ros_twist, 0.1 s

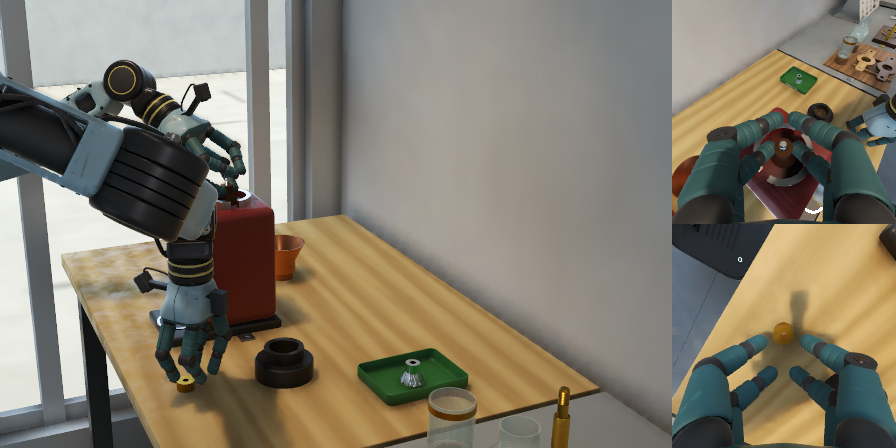R 394 -192 36, 1 1 -100, 87 49 1, 32, tips 19 -24 131, 19 24 131, -19 13 129, -19 -15 129. L 544 -18 240, 41 -70 -59, -87 -50 0, 3, tips 19 11 129, 19 -8 128, -19 -16 131, -19 15 131. Base. Camera -90 -1253 642, 53 78 -33, 83 -56 1

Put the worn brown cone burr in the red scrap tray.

right_twist: {linear: {x: 0.077, y: -0.024, z: 0.075}, angular: {x: 0.37, y: -0.12, z: -0.70}}
right_gripper: {position: 0.035}
right_thumb: {thumb_x: 0.000, thumb_y: 0.000, thumb_z: 0.000}
right_index: {index_x: 0.000, index_y: 0.000, index_z: 0.000}
right_middle: {middle_x: 0.000, middle_y: 0.010, middle_z: 0.007}
right_ring: {ring_x: 0.000, ring_y: 0.000, ring_z: 0.000}
left_twist: {linear: {x: 0.000, y: 0.000, z: 0.000}, angular: {x: 0.00, y: 0.00, z: 0.00}}
left_gripper: {position: 0.000}
left_thumb: {thumb_x: 0.000, thumb_y: 0.000, thumb_z: 0.000}
left_index: {index_x: 0.000, index_y: 0.000, index_z: 0.000}
left_middle: {middle_x: 0.000, middle_y: 0.000, middle_z: 0.000}
left_ring: {ring_x: 0.000, ring_y: 0.000, ring_z: 0.000}
cmd_vel: {linear: {x: 0.000, y: 0.000}, angular: {z: 0.00}}
